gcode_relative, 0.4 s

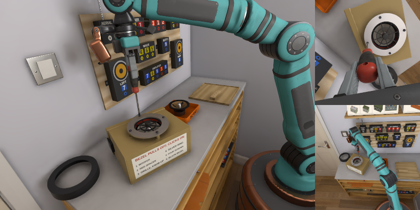R 717 357 1139, 0 0 -100, -77 64 0, 30. Camera 377 824 1301, 43 -78 -46, -90 -43 -10

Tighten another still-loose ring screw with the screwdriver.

G91 G1 X-0.9 Y2.5 Z-0.1 A-0.3 B-0.2 C-47.4 S21.1
